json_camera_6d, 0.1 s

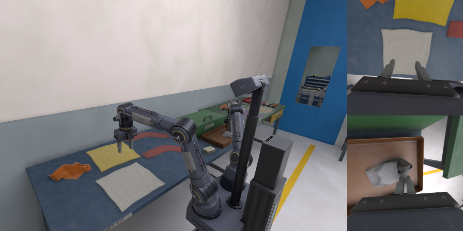R 547 84 1725, 18 82 54, 69 -50 53, 7. L -258 178 985, -12 91 39, 71 -20 68, 56. Base. Camera 1523, 6 -94 -33
{"right": {"position": [0.547, 0.084, 1.725], "rotation": [-0.703, -0.279, 0.654, 0.689, -0.495, 0.529], "gripper": 0.007}, "left": {"position": [-0.258, 0.178, 0.985], "rotation": [-0.696, -0.354, 0.625, 0.709, -0.198, 0.677], "gripper": 0.056}, "base": [0.000, 0.000, 0.000]}

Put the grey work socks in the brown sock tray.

{"right": {"position": [0.533, 0.089, 1.711], "rotation": [-0.703, -0.275, 0.655, 0.675, -0.549, 0.493], "gripper": 0.006}, "left": {"position": [-0.259, 0.178, 0.985], "rotation": [-0.696, -0.354, 0.625, 0.709, -0.199, 0.676], "gripper": 0.056}, "base": [0.000, 0.000, 0.000]}
